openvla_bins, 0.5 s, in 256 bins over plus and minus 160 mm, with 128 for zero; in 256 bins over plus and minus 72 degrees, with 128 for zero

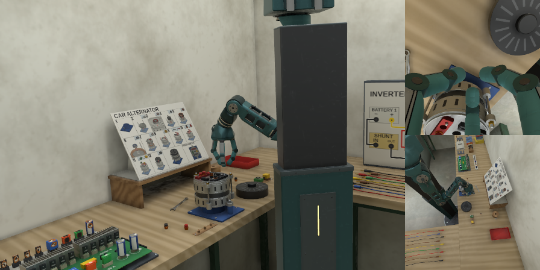R 89 109 1611, 6 98 16, 77 6 -64, 22, tips 0 -19 152, 16 9 153, -17 10 153. Base. Camera 552, -6 -98 -18

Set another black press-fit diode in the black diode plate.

155 144 226 131 162 134 38 128 128 128 128 128 128 128 128 128 128 128 128
